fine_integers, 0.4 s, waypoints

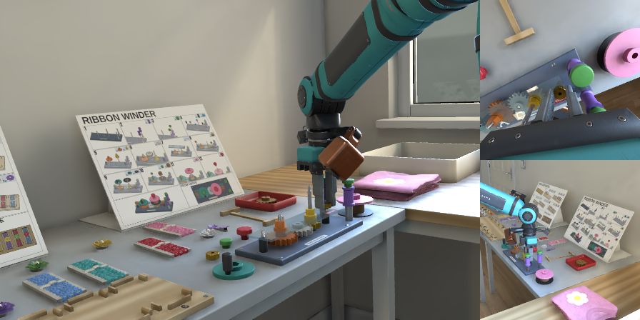R 571 -295 59, 0 0 -100, -15 -99 0, 22. Camera -60 538 311, 72 -68 -15, -69 -72 -6
57110,-29473,5936,-31309,2297,-22,2214

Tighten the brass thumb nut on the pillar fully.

57104,-29507,5904,-31315,2243,-7,3652
